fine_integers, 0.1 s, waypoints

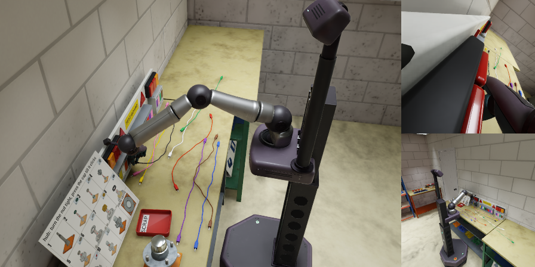R 682 137 923, 10 0 -100, 5 -100 0, 7, tips 14 36 124, 23 58 125, 6 59 124, -10 43 56, -22 42 51. Base. Camera 84 1267 2070, 19 -76 -62, -97 -24 0
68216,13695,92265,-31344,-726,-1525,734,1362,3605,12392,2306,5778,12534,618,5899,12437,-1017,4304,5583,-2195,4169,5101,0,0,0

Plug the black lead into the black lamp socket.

68966,13891,92272,-31267,-722,-1985,0,2063,7662,10039,1923,3574,11483,520,3902,11337,-1062,4251,5601,-2145,4142,5096,1,45,1
